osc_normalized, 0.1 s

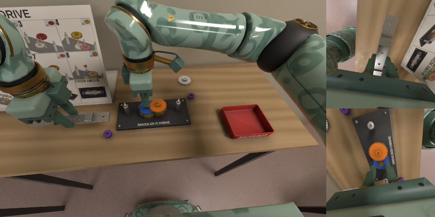R 460 24 89, 0 0 -100, -100 0 0, 28. L 401 224 102, 2 -1 -100, 100 1 2, 27. Base. Camera 202 -6 402, 57 -5 -82, -9 -100 0

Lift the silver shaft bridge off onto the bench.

[0.001, 0.000, -0.006, 0.000, 0.000, 0.000, 0.49, -0.023, 0.096, -0.092, 0.000, 0.000, 0.000, 0.67, 0.000, 0.000, 0.000]
